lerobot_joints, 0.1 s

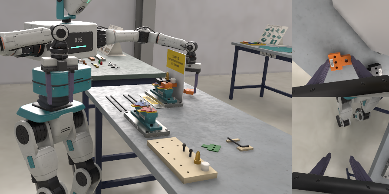R joints 102 71 -85 130 -77 100 -93, 331 -279 153, 0 0 -100, 45 90 0, 70. L joints 97 77 -107 66 -84 82 -81, 424 621 34, 0 0 -100, -93 -36 1, 76. Torso joints 365. Base. Camera 1298 -1148 546, -53 80 -28, 83 56 5
{"right_j1.pos": 101.8, "right_j2.pos": 70.7, "right_j3.pos": -85.0, "right_j4.pos": 130.0, "right_j5.pos": -76.6, "right_j6.pos": 99.7, "right_j7.pos": -92.9, "right_grip.pos": 55, "left_j1.pos": 97.1, "left_j2.pos": 77.0, "left_j3.pos": -106.8, "left_j4.pos": 65.6, "left_j5.pos": -84.4, "left_j6.pos": 81.9, "left_j7.pos": -80.8, "left_grip.pos": 59, "t1.pos": 365.4, "forward.pos": 0.0, "left.pos": 0.0, "turn_left.pos": 0.0}

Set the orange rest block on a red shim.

{"right_j1.pos": 101.7, "right_j2.pos": 70.9, "right_j3.pos": -85.0, "right_j4.pos": 130.0, "right_j5.pos": -76.7, "right_j6.pos": 99.6, "right_j7.pos": -93.1, "right_grip.pos": 55, "left_j1.pos": 106.7, "left_j2.pos": 76.3, "left_j3.pos": -108.4, "left_j4.pos": 65.6, "left_j5.pos": -85.6, "left_j6.pos": 89.8, "left_j7.pos": -86.6, "left_grip.pos": 51, "t1.pos": 366.1, "forward.pos": 0.0, "left.pos": -0.1, "turn_left.pos": 0.0}
